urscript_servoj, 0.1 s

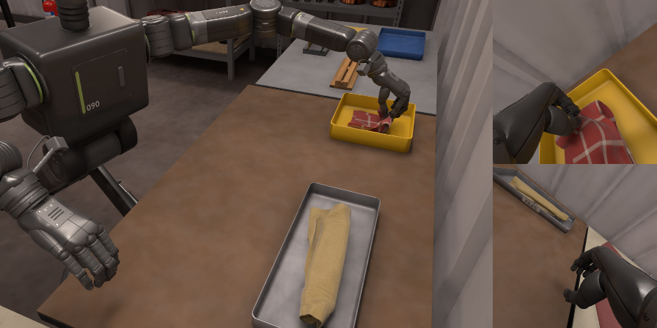R joints 107 86 -94 129 -112 55 -142, 452 -309 97, 13 5 -99, 97 22 14, 38, tips 15 20 124, 21 73 126, 4 73 125, -12 74 122, -28 75 110. L joints 107 60 -109 58 88 -44 17, 642 552 49, 5 2 -100, -96 -26 -6, 0, tips 12 -36 124, 20 -50 125, 4 -51 125, -12 -47 122, -28 -49 109. Torso joints 200. Base. Camera 898 -500 607, -48 65 -59, 80 59 0
servoj([1.8631, 1.4961, -1.6483, 2.2503, -1.9546, 0.9523, -2.4723]) # right
rq_move(155) # right
set_thumb([0.015, 0.020, 0.124]) # right
set_index([0.021, 0.073, 0.126]) # right
set_middle([0.004, 0.073, 0.125]) # right
set_ring([-0.012, 0.074, 0.122]) # right
set_little([-0.028, 0.075, 0.110]) # right
servoj([1.8618, 1.0540, -1.9015, 1.0197, 1.5417, -0.7620, 0.3002]) # left
rq_move(255) # left
set_thumb([0.012, -0.036, 0.124]) # left
set_index([0.020, -0.050, 0.125]) # left
set_middle([0.004, -0.051, 0.125]) # left
set_ring([-0.012, -0.047, 0.122]) # left
set_little([-0.028, -0.049, 0.109]) # left
set_torso([0.200])
set_base([0.000, 0.000, 0.0000])

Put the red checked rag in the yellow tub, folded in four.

servoj([1.8633, 1.4971, -1.6483, 2.2511, -1.9540, 0.9521, -2.4727]) # right
set_ring([-0.013, 0.073, 0.122]) # right
set_little([-0.028, 0.075, 0.109]) # right
servoj([1.7942, 1.0261, -1.8854, 0.9656, 1.5620, -0.6997, 0.2811]) # left
set_thumb([0.019, -0.069, 0.109]) # left
set_index([0.019, -0.032, 0.118]) # left
set_middle([0.005, -0.042, 0.120]) # left
set_ring([-0.012, -0.047, 0.121]) # left
set_little([-0.028, -0.050, 0.109]) # left
set_base([0.000, 0.000, 0.0004])
